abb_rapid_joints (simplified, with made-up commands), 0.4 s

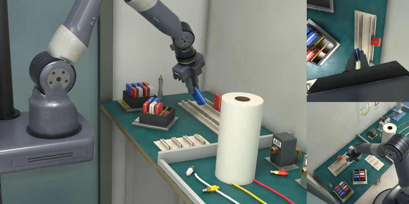R joints -4 35 94 23 31 56, 564 80 123, 36 22 -91, 86 30 41, 15. Torso joints 468. Base. Camera -234 -1405 677, 38 86 -34, 92 -39 3
MoveAbsJ [-4.1,34.5,94.3,22.9,30.7,55.7], v10, fine, tool0;
g_MoveTo 14.9;
Set_torso [467.8];
Set_base [0.0,0.0,0.0];

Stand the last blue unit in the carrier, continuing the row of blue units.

MoveAbsJ [0.4,33.8,97.6,41.0,37.1,72.0], v200, fine, tool0;
g_MoveTo 11.7;
Set_base [-0.1,0.0,0.0];
